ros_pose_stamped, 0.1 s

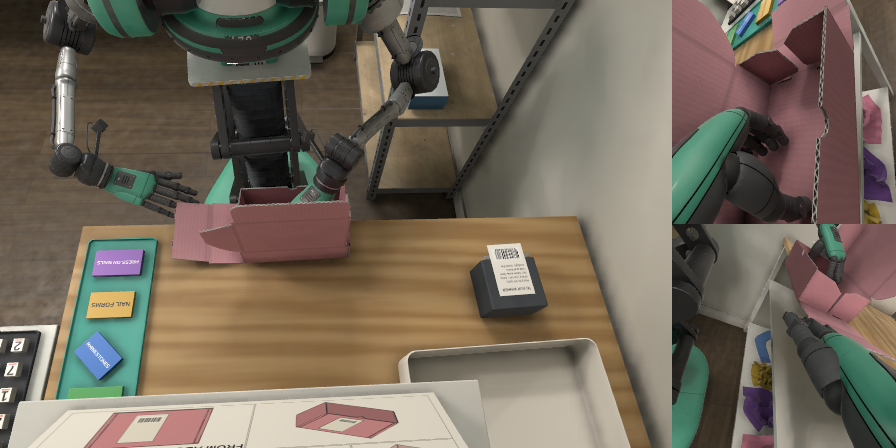R 256 -246 757, -6 28 -96, 38 89 24, 29, tips 55 104 74, 27 144 97, 5 153 102, -18 145 98, -39 120 88. L 398 89 798, 12 6 -99, -49 87 -1, 64, tips 17 -6 125, 20 -84 126, 4 -86 125, -12 -86 121, -28 -88 110. Base. Camera 818 50 1696, -42 11 -90, 15 99 5
right_pose: {position: {x: 0.2560, y: -0.2456, z: 0.7571}, orientation: {x: -0.189, y: -0.971, z: -0.135, w: 0.055}}
right_gripper: {position: 0.0292}
right_thumb: {thumb_x: 0.0555, thumb_y: 0.1042, thumb_z: 0.0741}
right_index: {index_x: 0.0266, index_y: 0.1437, index_z: 0.0969}
right_middle: {middle_x: 0.0047, middle_y: 0.1531, middle_z: 0.1018}
right_ring: {ring_x: -0.0177, ring_y: 0.1448, ring_z: 0.0978}
right_little: {little_x: -0.0395, little_y: 0.1204, little_z: 0.0885}
left_pose: {position: {x: 0.3983, y: 0.0887, z: 0.7983}, orientation: {x: -0.253, y: 0.965, z: 0.014, w: 0.068}}
left_gripper: {position: 0.0638}
left_thumb: {thumb_x: 0.0172, thumb_y: -0.0062, thumb_z: 0.1251}
left_index: {index_x: 0.0205, index_y: -0.0844, index_z: 0.1256}
left_middle: {middle_x: 0.0039, middle_y: -0.0856, middle_z: 0.1252}
left_ring: {ring_x: -0.0125, ring_y: -0.0861, ring_z: 0.1215}
left_little: {little_x: -0.0278, little_y: -0.0882, little_z: 0.1095}
base: {forward: 0.0000, left: 0.0000, turn_left: 0.000}

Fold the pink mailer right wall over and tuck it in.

right_pose: {position: {x: 0.2788, y: -0.2338, z: 0.7934}, orientation: {x: -0.161, y: -0.975, z: -0.148, w: 0.034}}
right_gripper: {position: 0.0294}
right_thumb: {thumb_x: 0.0552, thumb_y: 0.1040, thumb_z: 0.0738}
right_index: {index_x: 0.0270, index_y: 0.1435, index_z: 0.0966}
right_middle: {middle_x: 0.0046, middle_y: 0.1533, middle_z: 0.1015}
right_ring: {ring_x: -0.0183, ring_y: 0.1450, ring_z: 0.0973}
right_little: {little_x: -0.0394, little_y: 0.1225, little_z: 0.0854}
left_pose: {position: {x: 0.3984, y: 0.0915, z: 0.7866}, orientation: {x: -0.253, y: 0.965, z: 0.020, w: 0.063}}
left_gripper: {position: 0.0647}
left_thumb: {thumb_x: 0.0137, thumb_y: -0.0072, thumb_z: 0.1246}
left_index: {index_x: 0.0210, index_y: -0.0867, index_z: 0.1253}
left_middle: {middle_x: 0.0039, middle_y: -0.0858, middle_z: 0.1252}
left_ring: {ring_x: -0.0124, ring_y: -0.0863, ring_z: 0.1212}
left_little: {little_x: -0.0277, little_y: -0.0883, little_z: 0.1099}
base: {forward: 0.0000, left: 0.0002, turn_left: 0.000}
